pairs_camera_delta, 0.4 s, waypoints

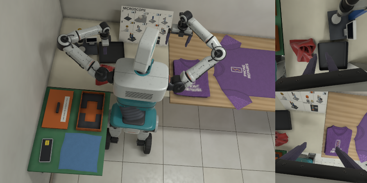R 270 -336 1838, -10 47 88, 99 12 5, 128. L -251 -313 2009, -10 47 88, -16 -88 45, 36. Base. Camera 1789, 10 -47 -88

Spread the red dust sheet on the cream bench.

L: position x=+0 y=+0 z=+0 | base forward=-28 left=-1 turn_left=+2.5
